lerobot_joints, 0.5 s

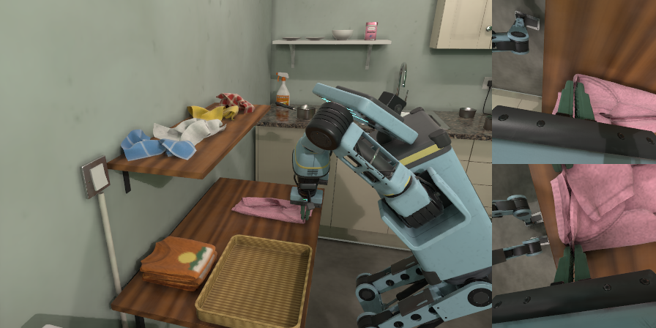R joints 114 44 -81 133 86 -81 -1, 383 -104 836, 3 27 -96, 100 -1 3, 4. L joints 168 10 -137 124 122 -25 170, 397 26 834, 3 -27 -96, 100 1 3, 5. Torso joints 306. Base. Camera 321 1162 1491, 24 -90 -37, -97 -26 -1
{"right_j1.pos": 114.3, "right_j2.pos": 44.3, "right_j3.pos": -80.5, "right_j4.pos": 133.3, "right_j5.pos": 85.7, "right_j6.pos": -81.3, "right_j7.pos": -1.4, "right_grip.pos": 4, "left_j1.pos": 168.2, "left_j2.pos": 9.7, "left_j3.pos": -137.3, "left_j4.pos": 124.1, "left_j5.pos": 121.5, "left_j6.pos": -25.3, "left_j7.pos": 169.8, "left_grip.pos": 4, "t1.pos": 305.6, "forward.pos": 0.0, "left.pos": 0.0, "turn_left.pos": 0.0}

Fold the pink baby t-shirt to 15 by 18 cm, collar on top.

{"right_j1.pos": 112.4, "right_j2.pos": 50.9, "right_j3.pos": -73.3, "right_j4.pos": 135.5, "right_j5.pos": 99.2, "right_j6.pos": -76.0, "right_j7.pos": -7.5, "right_grip.pos": 3, "left_j1.pos": 163.5, "left_j2.pos": 25.1, "left_j3.pos": -129.3, "left_j4.pos": 127.9, "left_j5.pos": 127.7, "left_j6.pos": -30.8, "left_j7.pos": 159.6, "left_grip.pos": 4, "t1.pos": 305.7, "forward.pos": 0.1, "left.pos": 0.0, "turn_left.pos": 0.0}
